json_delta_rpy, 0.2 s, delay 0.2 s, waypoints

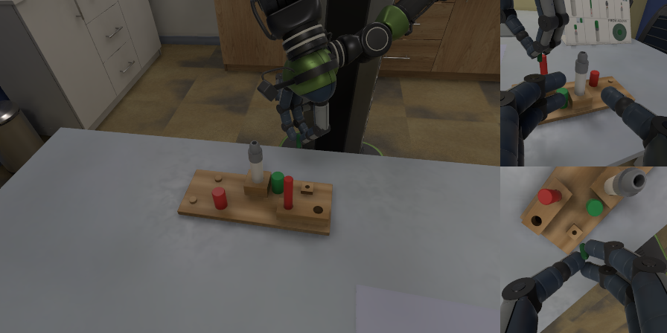R 558 59 157, 0 -5 -100, -50 -87 5, 0, tips 0 -7 145, 12 10 147, -12 3 145. L 448 3 149, 97 -18 -16, -18 -98 0, 34, tips 0 26 145, 12 -25 147, -12 -25 147. Base. Camera 978 182 520, -62 -34 -71, -41 91 -8

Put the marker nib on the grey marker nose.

{"right": {"position": {"x": 21.3, "y": -73.4, "z": 13.9}, "rotation": {"roll": -2.6, "pitch": 0.4, "yaw": 0.0}, "thumb": {"thumb_x": 0.0, "thumb_y": 3.5, "thumb_z": -1.6}, "index": {"index_x": 0.0, "index_y": -6.6, "index_z": -2.2}, "middle": {"middle_x": 0.0, "middle_y": -1.2, "middle_z": -0.4}}, "left": {"position": {"x": 0.1, "y": 0.0, "z": 0.1}, "rotation": {"roll": 0.2, "pitch": 0.1, "yaw": 0.1}, "grip": 0.26, "thumb": {"thumb_x": 0.0, "thumb_y": -0.9, "thumb_z": 0.3}, "index": {"index_x": 0.0, "index_y": -0.4, "index_z": -0.2}, "middle": {"middle_x": 0.0, "middle_y": -0.1, "middle_z": -0.1}}, "base": {"forward": 0.5, "left": 0.2, "turn_left": 0.0}}
